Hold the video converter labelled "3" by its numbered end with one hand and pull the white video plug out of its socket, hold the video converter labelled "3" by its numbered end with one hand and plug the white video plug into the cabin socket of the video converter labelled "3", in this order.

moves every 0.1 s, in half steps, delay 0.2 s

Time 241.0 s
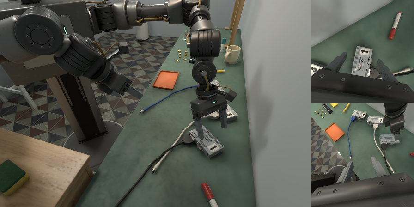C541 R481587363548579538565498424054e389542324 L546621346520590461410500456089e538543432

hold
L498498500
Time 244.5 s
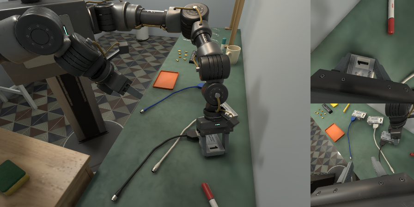C541 R481587363548579538565498424054e389542324 L548637337505590456401500488064e536551424

hold
hold
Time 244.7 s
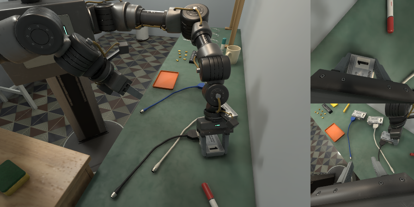C541 R481587363548579538565498424054e389542324 L548637337505590456401500489064e536552424

hold
L495496495500506500500
L489496490500514500500
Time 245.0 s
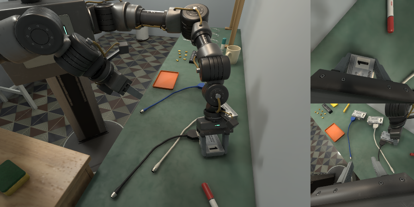C541 R481587363548579538565498424054e389542324 L548637337505590456401500489064e536552424

L486498487502518500500
L487500489502516500500
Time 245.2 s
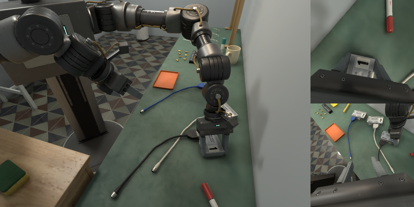C541 R481587364548579538565498424054e389542324 L547637336504590456400500492064e536552424

L492498492500510500500
hold
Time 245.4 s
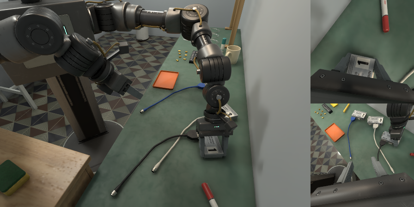C541 R481587363548579538565498424054e389542324 L546637335501590456400500498064e535552423

L498498500
hold
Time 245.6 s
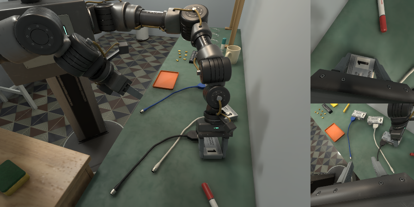C541 R481587363548579538565498424054e389542324 L545637334500590456400500501064e535552422

hold
hold
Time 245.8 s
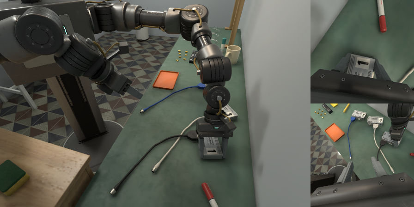C541 R481587364548579538565498424054e389542324 L545637334500590456400500501064e535552422

hold
L498500500500500500519
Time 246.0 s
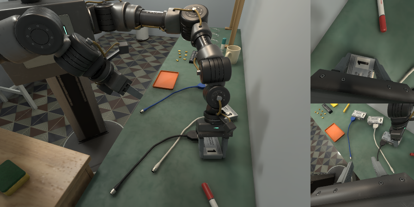C541 R481587363548579538565498424054e389542324 L545637334500590456400500501064e535552422

hold
hold
hold
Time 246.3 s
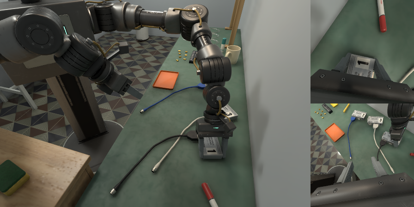C541 R481587364548579538565498424054e389542324 L545637334500590456400500501067e535552422

hold
hold
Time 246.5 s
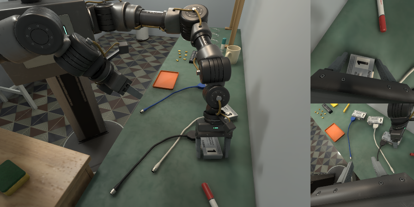C541 R481587364548579538565498424054e389542324 L545637334500590456400500501083e535552422

L501492504
L500478510
L501454520
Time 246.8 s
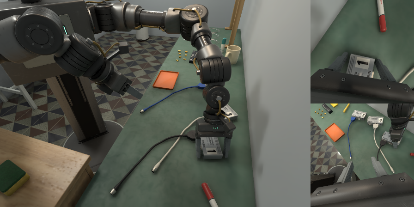C541 R481587364548579538565498424054e389542324 L545637334500590456400500501083e535552422

L501426531
L500406535
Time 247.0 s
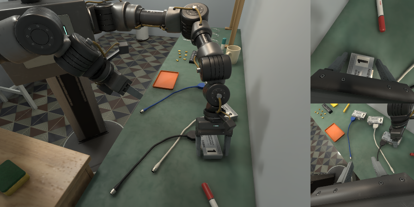C541 R481587363548579538565498424054e389542324 L545635335500590456400500501083e535551423

L500398535
L499412529e503448536
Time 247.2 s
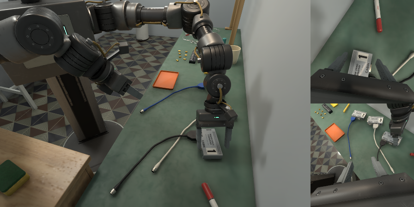C541 R481587363548579538565498424054e389542324 L545627339500590456400500501083e537547427

L498434519e499458523
L500462510e499476511
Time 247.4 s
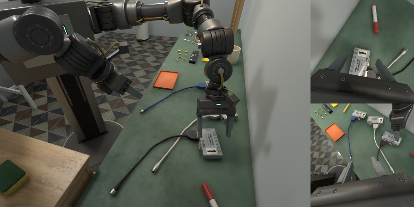C541 R481587364548579538565498424054e389542324 L545617342500589455400500501083e538542432

Le500494502
hold
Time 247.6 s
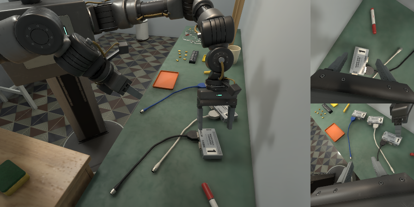C541 R481587364548579538565498424054e389542324 L545611344500590455400500501083e538538435

L500500500
hold
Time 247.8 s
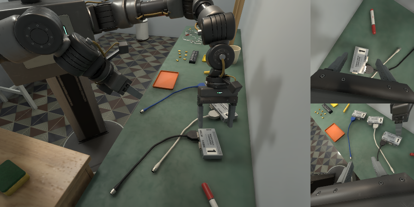C541 R481586364548579538565498424054e389542324 L545610344500590456400500501083e538537435

hold
hold
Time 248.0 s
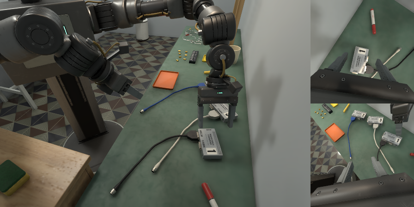C541 R481587364548579538565498424054e389542324 L545610344500590456400500501083e538537435

hold
hold
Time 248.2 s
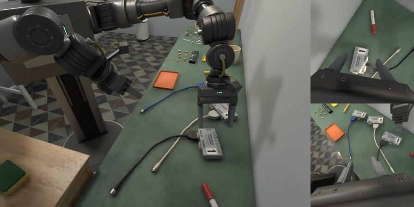C541 R481587364548579538565498424054e389542324 L545610344500590456400500501083e538537435

hold
hold
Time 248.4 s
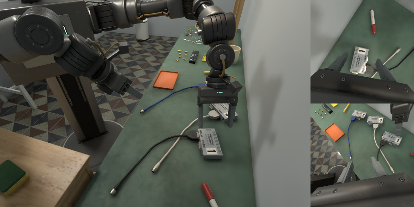C541 R481587364548579538565498424054e389542324 L545610344500590456400500501083e538537435

hold
hold
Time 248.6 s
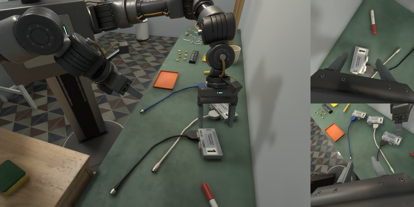C541 R481587364548579538565498424054e389542324 L545610344500590456400500501083e538537435

done
